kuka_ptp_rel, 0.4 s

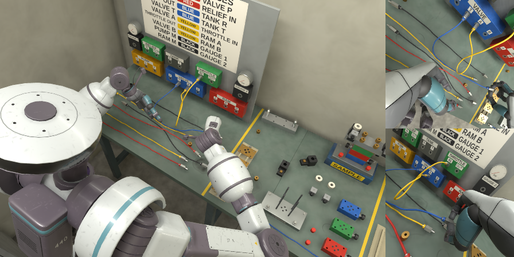R joints 59 45 -58 118 17 -62 53, 687 -87 892, 25 9 -96, 93 26 26, 2, tips 24 41 132, 27 72 135, 9 55 78. L joints 37 35 -11 119 69 -99 106, 573 136 966, -17 -90 -40, -39 -31 87, 15, tips 21 -33 153, 23 -83 155, 8 -54 93. Torso joints 499. Base. Camera -71 -464 2067, 50 32 -80, 56 -83 2

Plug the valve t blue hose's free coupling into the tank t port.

R: PTP_REL {A1 -4.59, A2 -0.37, A3 -1.06, A4 6.77, A5 -10.05, A6 3.84, A7 1.69}
R: GRIP(0.0)
L: PTP_REL {A1 0.01, A2 -0.36, A3 -0.50, A4 0.17, A5 -0.50, A6 0.14, A7 0.33}
